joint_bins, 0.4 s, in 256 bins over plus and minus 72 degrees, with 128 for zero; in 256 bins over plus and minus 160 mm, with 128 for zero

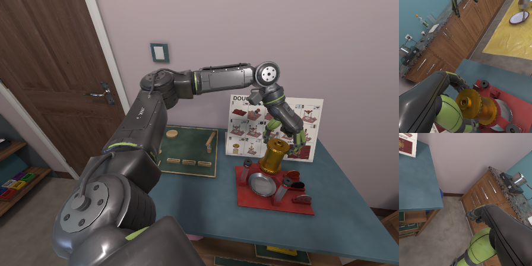R joints 61 69 -34 127 -110 95 -133, 423 -296 252, 0 0 -100, 100 0 0, 96, tips 15 -12 123, 21 106 124, 4 106 125, -13 107 122, -28 104 102. L joints 105 51 -96 89 123 -68 -42, 501 186 241, 0 1 -100, -23 97 1, 58, tips 15 -10 124, 25 -84 125, 7 -84 125, -10 -43 56, -22 -41 51. Torso joints 411. Base. Head 51 38. Camera 76 66 573, 50 61 -62, 77 -63 0

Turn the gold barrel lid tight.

128 128 128 128 128 128 128 255 128 128 128 128 128 128 128 128 128 128 128 128 128 128 128 118 97 139 82 138 67 43 117 128 128 128 128 128 128 128 128 128 128 128 128 128 128 128 129 128 128 128 128 128
